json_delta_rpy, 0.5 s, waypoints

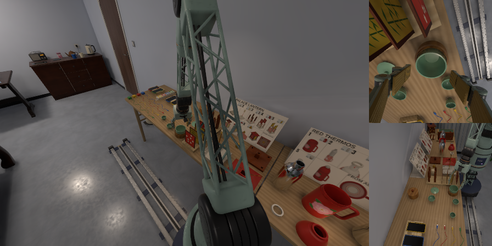R 659 -381 120, 32 -19 -93, 51 86 0, 106. Camera 42 152 825, 56 -52 -64, -68 -73 0

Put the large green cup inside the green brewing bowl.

{"arm": {"position": {"x": 23.1, "y": -41.5, "z": 15.3}, "rotation": {"roll": 2.4, "pitch": 3.6, "yaw": -2.0}, "grip": 0.38}}
